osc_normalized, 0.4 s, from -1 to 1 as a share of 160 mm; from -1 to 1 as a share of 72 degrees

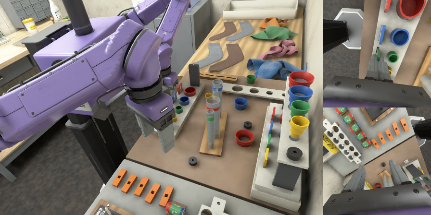R 413 -315 238, 0 0 -100, -87 50 0, 59. L 304 20 68, 0 -1 -100, 99 -14 0, 5. Base. Camera 579 -599 583, -35 70 -63, 93 32 -16

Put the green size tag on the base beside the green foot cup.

[0.000, 0.000, 0.000, 0.000, 0.000, 0.000, -0.27, 0.000, -0.002, -0.041, 0.010, -0.002, 0.000, 1.00, 0.000, 0.000, 0.000]
